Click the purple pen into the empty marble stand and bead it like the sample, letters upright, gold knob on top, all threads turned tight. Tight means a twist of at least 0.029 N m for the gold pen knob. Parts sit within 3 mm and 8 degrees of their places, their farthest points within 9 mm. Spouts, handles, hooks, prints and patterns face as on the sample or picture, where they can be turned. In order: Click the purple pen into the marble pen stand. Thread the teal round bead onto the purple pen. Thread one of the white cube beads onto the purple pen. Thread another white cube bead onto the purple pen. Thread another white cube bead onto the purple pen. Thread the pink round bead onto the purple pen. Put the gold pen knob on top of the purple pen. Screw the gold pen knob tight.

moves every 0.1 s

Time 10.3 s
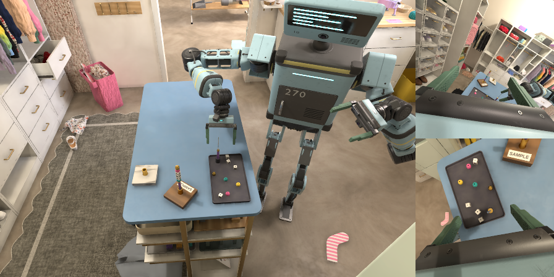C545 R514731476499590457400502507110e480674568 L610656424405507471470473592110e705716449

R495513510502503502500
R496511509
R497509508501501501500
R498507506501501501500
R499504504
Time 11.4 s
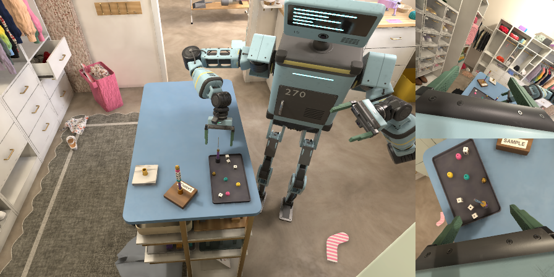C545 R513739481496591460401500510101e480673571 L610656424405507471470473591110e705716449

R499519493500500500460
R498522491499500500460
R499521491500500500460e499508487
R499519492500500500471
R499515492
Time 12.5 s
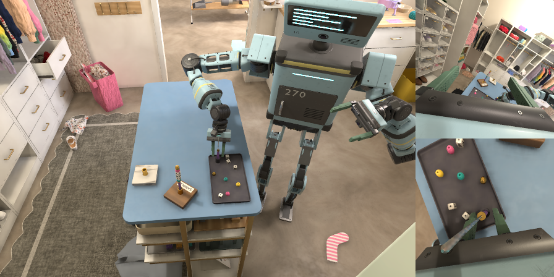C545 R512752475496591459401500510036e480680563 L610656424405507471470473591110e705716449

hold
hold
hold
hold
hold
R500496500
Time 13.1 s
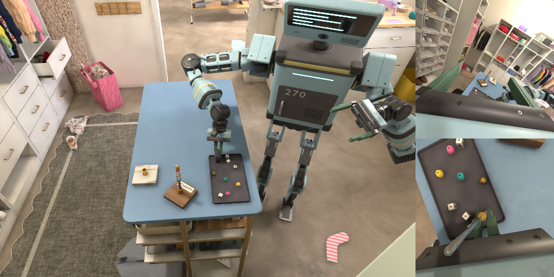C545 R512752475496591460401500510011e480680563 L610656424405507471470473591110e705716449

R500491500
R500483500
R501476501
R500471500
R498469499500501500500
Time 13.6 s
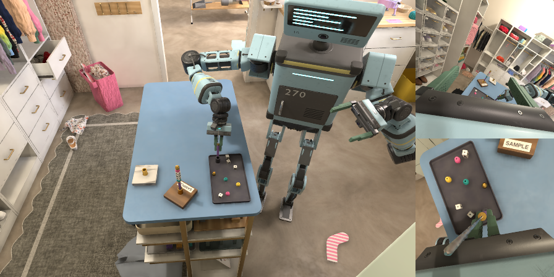C545 R512740475496591459401500511011e480677565 L610656424405507471470473591110e705716449

R493470498500504500500
R483472496500508500500
R474479494500512500500
R467491493500516500500
R464499492500518500500
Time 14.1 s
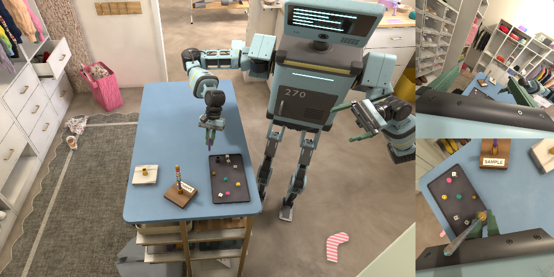C545 R501730473489591461404500528011e480674566 L610656424405507471470473591110e705716449

R463502491500518500500
R463502492500518500500
R463502492500518500500
R464502492500517500500
R463501492500518500500e499501488
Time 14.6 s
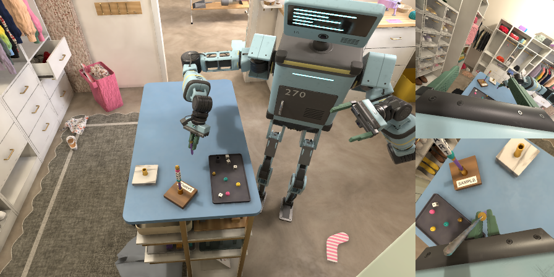C545 R479731468476592468420500560011e479675562 L610656424405507471470473591110e705716449

R464501492500518501500
R464501492500518501500
R464502492500518500500
R464502493500517500500
R463502493500517500500
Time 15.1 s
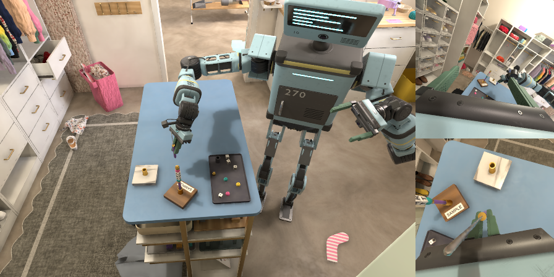C545 R462732464468592477442500581011e479677554 L610656424405507471470473591110e705716449

R462502492500517501500
R461502491500515501500
R460503491500512501500
R462504491500509500500
R465505491500505500500
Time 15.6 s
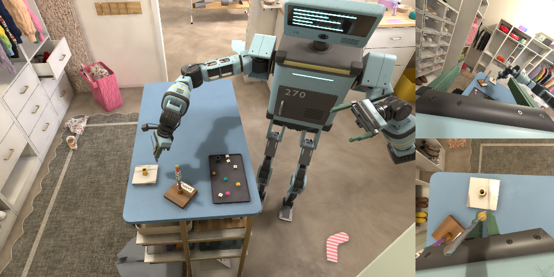C545 R439734458463592487465500594011e481680541 L610656424405507471470473591110e705716449

R472504493500502501500
R479502495
R488501496499500501500
hold
R499500500
hold
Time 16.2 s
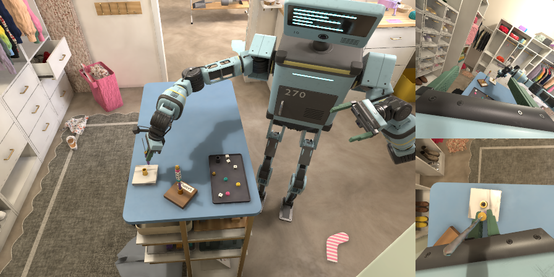C545 R431735456462591486466500594011e482681535 L610656424405507471470473591110e705716449

hold
hold
R495502497
R490504495
R488507493
R488508493
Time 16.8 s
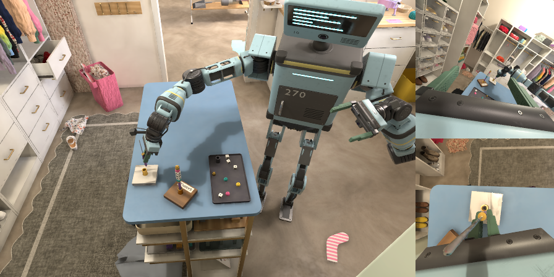C545 R428736455462592486466500594011e483682531 L610656424405507471470473591110e705716449

R492510495
R496510498
R499512499
R500513500
R500516500
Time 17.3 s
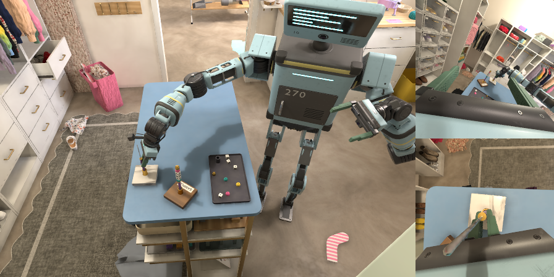C545 R425743453462591486466500594011e485684527 L610656424405507471470473591110e705716449

R500517500
R500515500
R500510500
R500507501
R499509501
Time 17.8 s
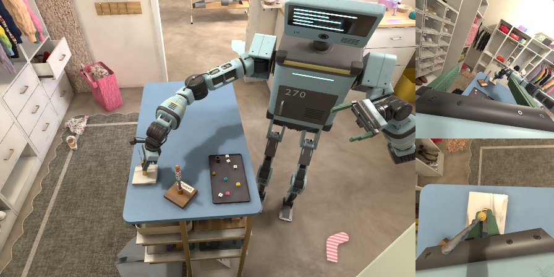C545 R426748453461591486466500594011e486687526 L611656424405507471470473592110e705716449

hold
hold
hold
hold
R499507501
R499504501
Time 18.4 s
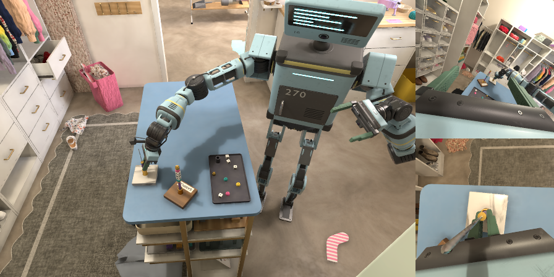C545 R426748453461591486466500594011e486687526 L611656424405507471470473591110e705716449

R499502501
R499500501
R499499501
hold
hold
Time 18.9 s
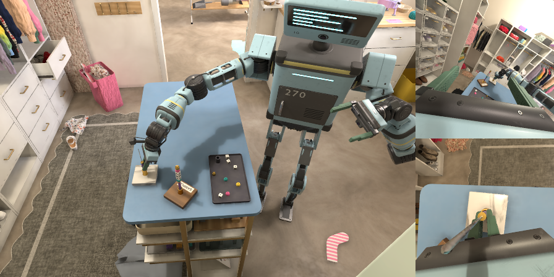C545 R426748453462591486466500594011e486686526 L610656424405507471470473591110e705716448

hold
R499499501500500500521
hold
hold
hold
R501500499
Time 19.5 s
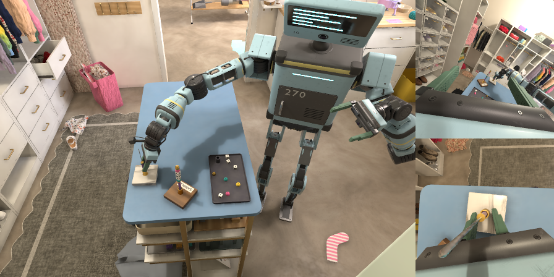C545 R425747453462591486466500594032e486686526 L610656424405507471470473592110e705716448

R503495500
R506488502
R510477504
R515469503e493484515
R521467496e495484508
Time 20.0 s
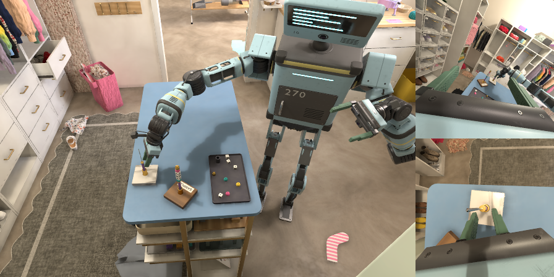C545 R430738454461591486466500594032e483682532 L610656424405507471470473592110e705716449

R527468488
R533471482501499499500
R533467479500497499500
R530461485500495500500
R527455494501494500500
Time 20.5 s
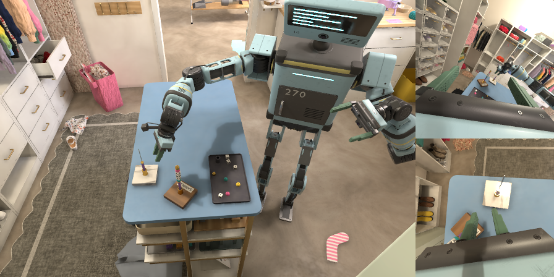C545 R446719446462591484462500593032e483676530 L610656424405507471470473591110e705716449

R524453499501493499500
R523452500500493499500
R523452500500493500500
R524452500500493500500
R525453500500492499500
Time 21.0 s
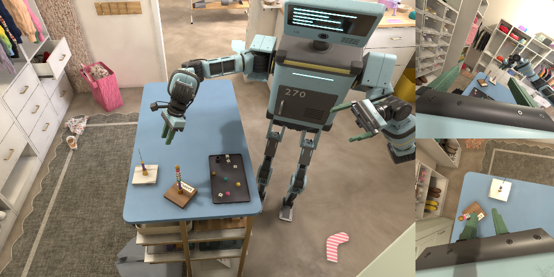C545 R459693446464591480451500587032e482668530 L610656424405507471470473591110e705716449

R528454501501491499500
R534461500500490500500
R541473500500488500497
R544496501500487500500
R543519501501487500500
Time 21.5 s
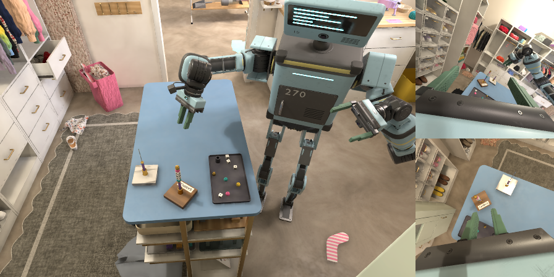C545 R478677447469591473434500575029e483663529 L610656424405507471470473591110e705716449

R536537501501489499500e496513509
R530545500500491499500e496515511
R525549500500492499500
R522549500500493500500
R520551501500494500500
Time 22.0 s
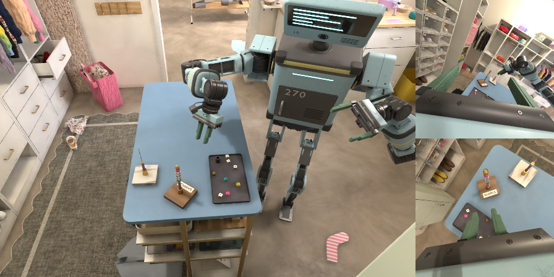C545 R494700447474592469422500563029e481671533 L610656424405507471470473591110e705716449

R520552501500494500500
R520551500500494499500
R520551500500494499500
R520550501500494500500
R520549501500494500500e504516498
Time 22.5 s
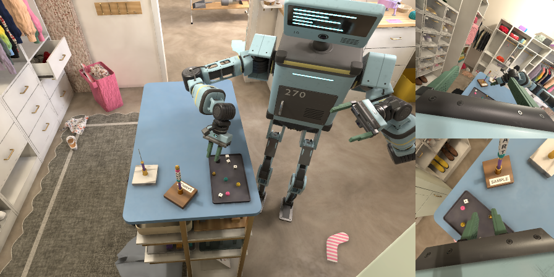C545 R505728447478592466416500554029e482682535 L610656424405507471470473591110e705716449

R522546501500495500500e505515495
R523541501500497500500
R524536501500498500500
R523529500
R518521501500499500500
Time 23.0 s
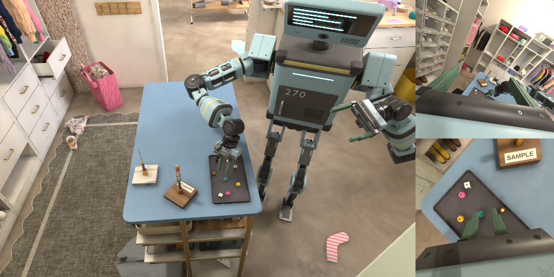C545 R516747448480592465413500549029e486691531 L610656424405507471470473591110e705716449

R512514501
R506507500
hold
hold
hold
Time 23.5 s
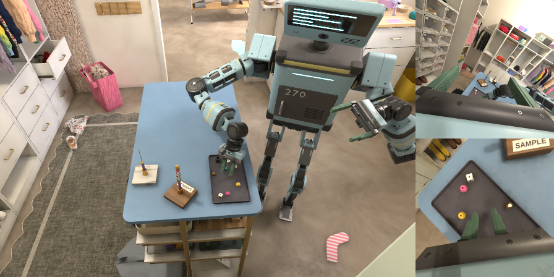C545 R521752448481592465412500548029e487693530 L610656424405507471470473591110e705716449

hold
R500500505
R501500510
R501500518501500500500
R501499524
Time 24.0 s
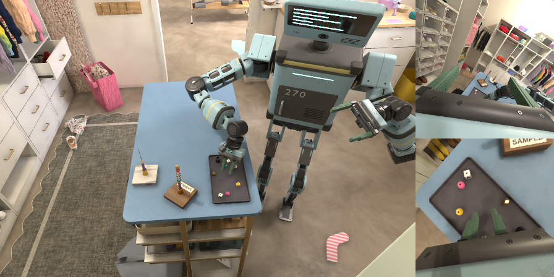C545 R521752452481592466412500548029e486693533 L610656424405507471470473591110e705716449

R501500527501500499500
R501500527
R501500521
R501500513501500500500
R501500506
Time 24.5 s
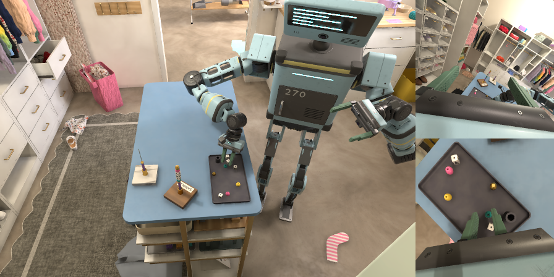C545 R522752464482592466412500548029e483691542 L610656424405507471470473591110e705716449

hold
hold
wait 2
R498505500
R496510500
R496515500e500501500
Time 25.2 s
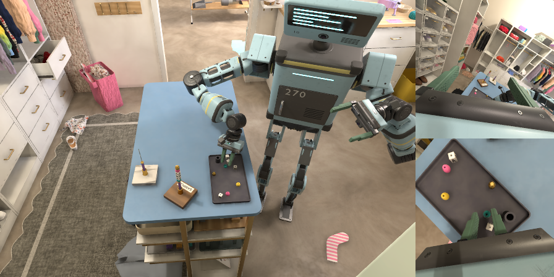C545 R521754465482593467412500548029e483692542 L610656424405507471470473591110e705716449

R497516500
R499513500
R500510500
R500506500
hold
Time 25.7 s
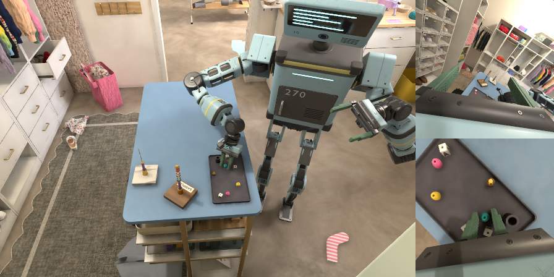C545 R520760465482593467412500548029e484693542 L610656424405507471470473591110e705716449

hold
R500500500500500500485
hold
hold
hold
R500499500
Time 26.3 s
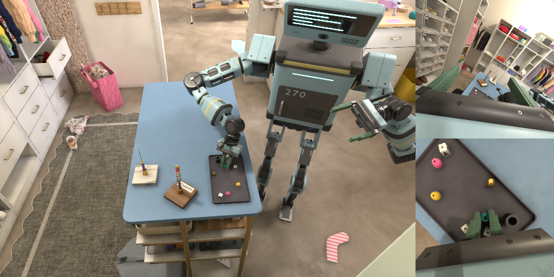C545 R520760465482593467412500548018e484693542 L610656424405507471470473591110e705716449

R500494500
R500486500
R499476500500501500500
R496467500
R490462499500503500500
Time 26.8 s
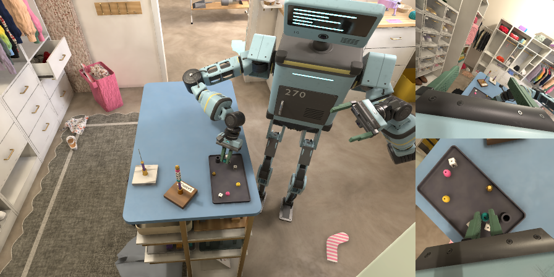C545 R519748464481593467413500549018e482689543 L610656424405507471470473591110e705716449

R483462498501505499500
R473466497501508499500
R464470496500510500500
R457474496500512500500
R454477495500513500500e497486507
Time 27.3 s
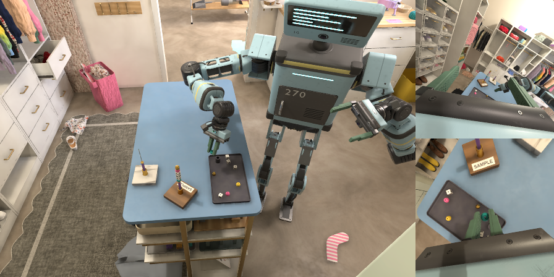C545 R501732463477593472423500564018e480681547 L610656424405507471470473591110e705716449

R452479495500514501500e498487505
R452479495500514501500
R452478495500514500500
R452479495500514500500
R453479495499513501500
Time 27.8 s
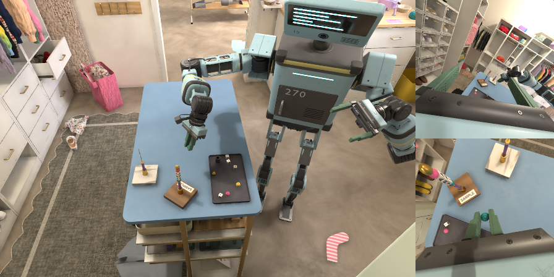C545 R475720460470593479442500582018e479676548 L610656424405507471470473591110e705716449

R453479496499513501500
R453480496500513500500
R454481495500512500500
R455485495500511501500
R457489495500508501500
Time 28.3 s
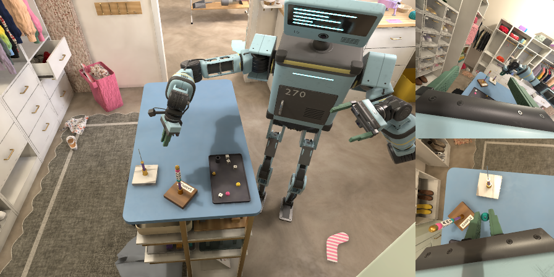C545 R450711457466593486462500592018e480674541 L610656424405507471470473591110e705716449

R459493495500506501500
R462496495500504501500
R465500494
R468501494
R475502496
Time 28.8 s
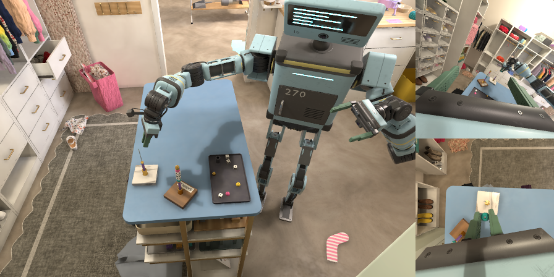C545 R431710454465593488466500594018e482673531 L610656424405507471470473591110e705716449

R483502497
R491501498
hold
hold
R501500500
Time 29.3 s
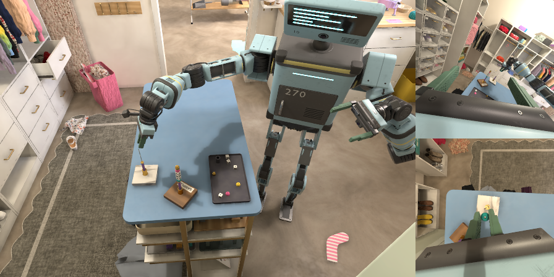C545 R428710454465593488466500594018e483672528 L610656424405507471470473591110e705716449

hold
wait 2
R495501499
R491503497
R491505496
R493507497
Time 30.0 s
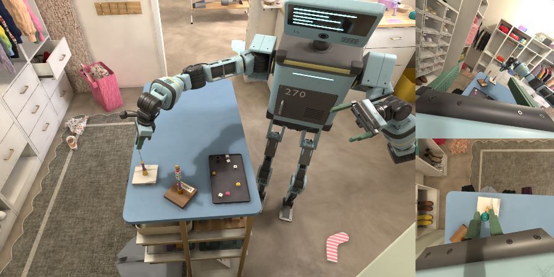C545 R425711453465593488466500594018e484672525 L610656424405507471470473591110e705716449

R496508499
R499510500
R500515500
R500521500
R500526500
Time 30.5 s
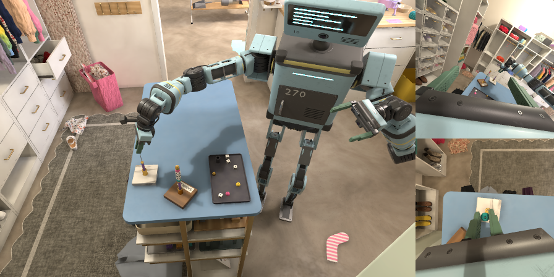C545 R424717452465593488466500594018e485675524 L610656424405507471470473591110e705716449

R500529500
R500530500
R500528500
R500521500500501500500
R500513500
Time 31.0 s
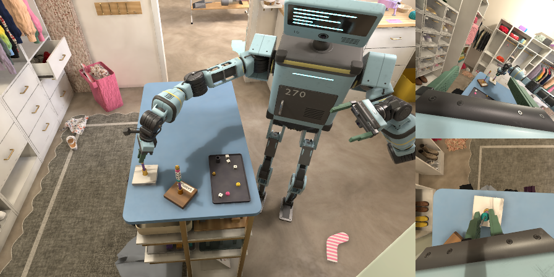C545 R424733452465593488466500594018e486681524 L610656424405507471470473591110e705716449

R500506500
hold
hold
hold
R500500500500500500512
hold
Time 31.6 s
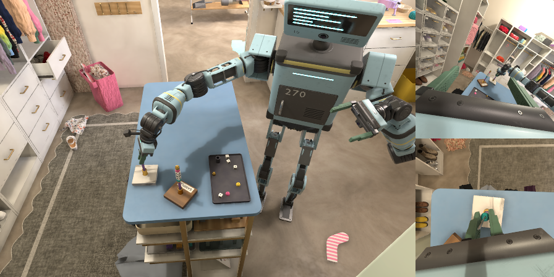C545 R424735452465593488467500594022e486681524 L610656424405507471470473591110e705716449

hold
hold
R502498501
R507494502
R515488503
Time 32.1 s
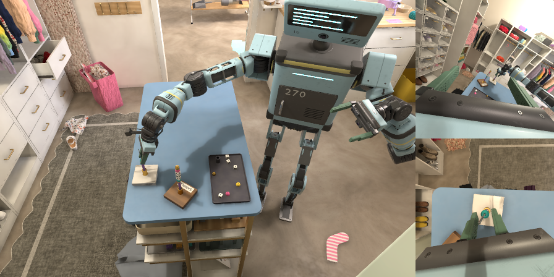C545 R426733453465593488467500594030e485681525 L610656424405507471470473591110e705716449

R525481502
R532479495500498500500e494491514
R535482485500494499500
R534488491500490499500
R530493509500485500500
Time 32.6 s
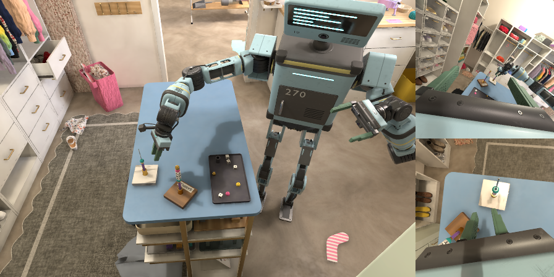C545 R443724450466593484456500590030e482678532 L610656423405507471470473591110e705716449

R525496526500483500500
R524497533500481499500
R525497533500481499500
R525498531500481499500
R526499529500481499500
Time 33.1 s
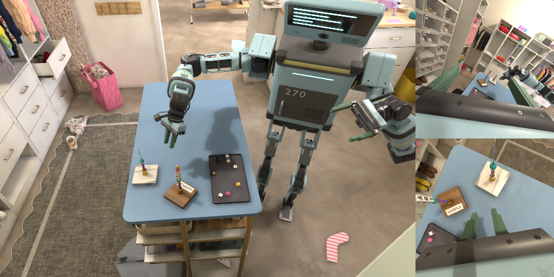C545 R457723467474593473428500570030e479675556 L610656424405507471470473592110e705716449

R527501526500481500500
R529503522500481500496
R531506519500481499500
R533508515500481499500
R535510512500482500500
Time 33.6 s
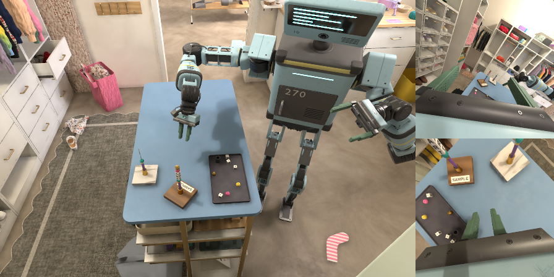C545 R474725478485593466409500541026e481669573 L610656424405507471470473591110e705716449

R537513509500481500500
R539514505500481500500
R540516502501482499500
R542518499501481499500
R542519498500481500500
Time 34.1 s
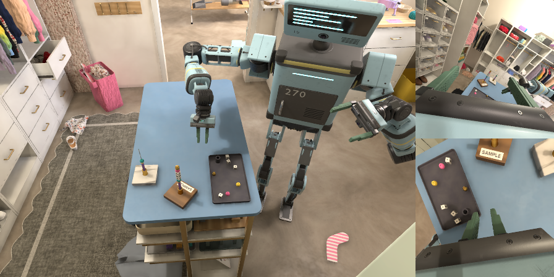C545 R493733480496593463401500510026e481670575 L610656424405507471470473591110e705716449

R542519497500482500500
R542521499500483500500
R541524502500485500500
R537525505500489500500
R532525508500494499500
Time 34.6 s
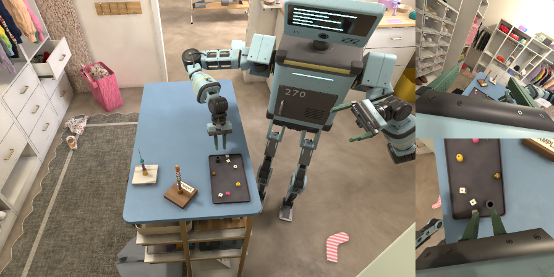C545 R517746481507593464402500480026e480676569 L610656424405507471470473591110e705716449

R524522509500497499500
R516516506e500505494
R509510504
hold
hold
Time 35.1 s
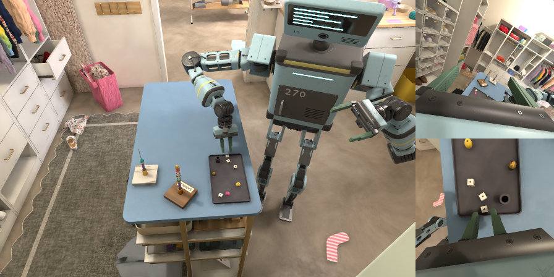C545 R523752483508593464402501479026e480679566 L610656424405507471470473591110e705716449

R500500500
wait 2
R501504495500499501500
R502508491
R503512491
R502515493
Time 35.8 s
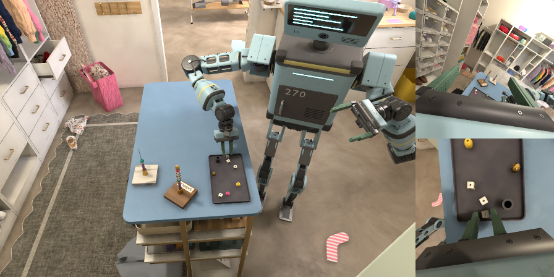C545 R524756480508593464402500478026e480682563 L610656424405507471470473591110e705716449

R501514496
R500511499
R500506500
hold
hold
hold
